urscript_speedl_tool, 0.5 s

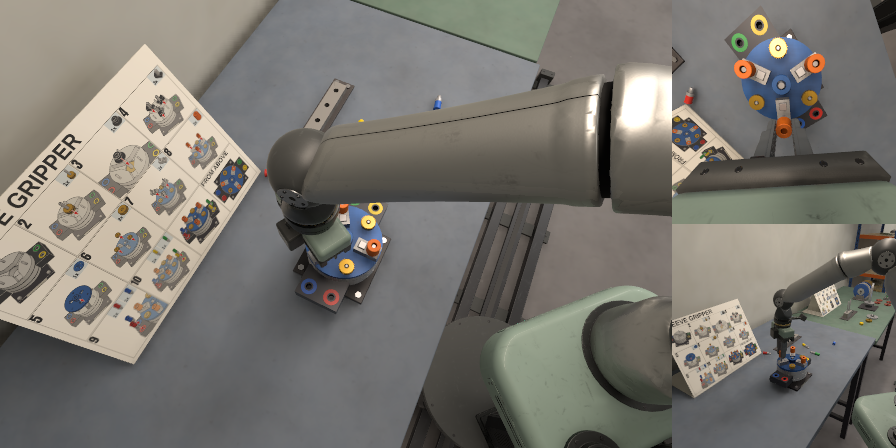R -27 546 198, 0 100 0, 56 0 -83, 21. Base. Camera 686, 1 92 39, 100 -1 0

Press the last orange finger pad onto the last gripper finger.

speedl(in_tool([0.000, 0.000, 0.039, 0.00, 0.00, 0.00]), a=5)
rq_move(255)
set_base([0.000, 0.000, 0.000])
